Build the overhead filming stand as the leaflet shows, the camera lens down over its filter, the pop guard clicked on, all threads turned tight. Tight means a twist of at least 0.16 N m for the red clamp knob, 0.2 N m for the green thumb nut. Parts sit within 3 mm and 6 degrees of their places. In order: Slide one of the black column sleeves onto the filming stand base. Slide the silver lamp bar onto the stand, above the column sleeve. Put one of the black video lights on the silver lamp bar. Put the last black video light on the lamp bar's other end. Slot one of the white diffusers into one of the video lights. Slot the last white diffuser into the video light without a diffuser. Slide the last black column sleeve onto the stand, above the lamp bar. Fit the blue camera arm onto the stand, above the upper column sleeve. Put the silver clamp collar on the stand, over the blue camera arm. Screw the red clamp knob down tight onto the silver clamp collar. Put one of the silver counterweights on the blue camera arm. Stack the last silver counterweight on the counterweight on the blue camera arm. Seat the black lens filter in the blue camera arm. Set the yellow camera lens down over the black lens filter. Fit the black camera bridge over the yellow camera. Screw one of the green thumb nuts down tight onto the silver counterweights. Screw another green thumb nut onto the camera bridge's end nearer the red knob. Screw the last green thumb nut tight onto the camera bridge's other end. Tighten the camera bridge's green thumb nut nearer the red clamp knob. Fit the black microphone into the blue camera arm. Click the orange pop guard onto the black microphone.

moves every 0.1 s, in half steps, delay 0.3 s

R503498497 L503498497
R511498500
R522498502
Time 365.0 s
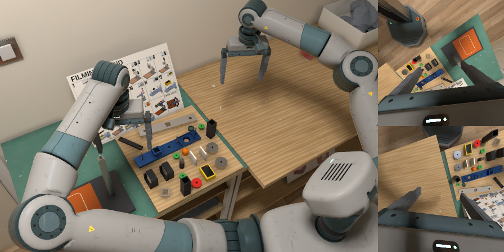C550 R549708482500600500401500489128e619656435 L456700399500600500401500489128e435649318

R548498506
R574498511
R601498514
R619498516
R629498518e608496505
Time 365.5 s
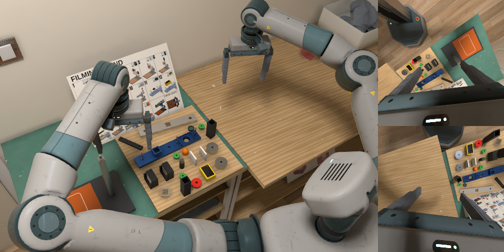C550 R553709483500600500401500489128e625656437 L456700398501600500401501489128e435649318

R631498519 L502498499
R633496519
R633498519
R634498520
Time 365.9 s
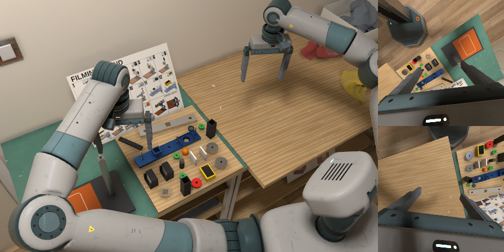C550 R573709486500600500401500489128e645655437 L456700398500600500401500489128e435649318

R634500520e590510489
R632498521e586508484
R633498519e583510481
R631496519e579516482
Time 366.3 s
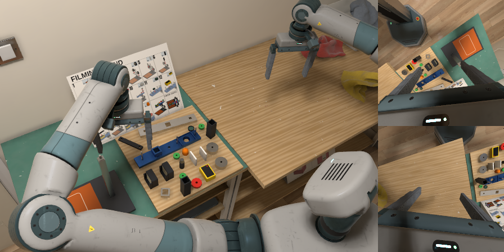C550 R596708490500600500401500489128e663656436 L456700399501600500401501489128e434649318

R633498519e575516482
R634498520e570516480
R634500520
R631500519
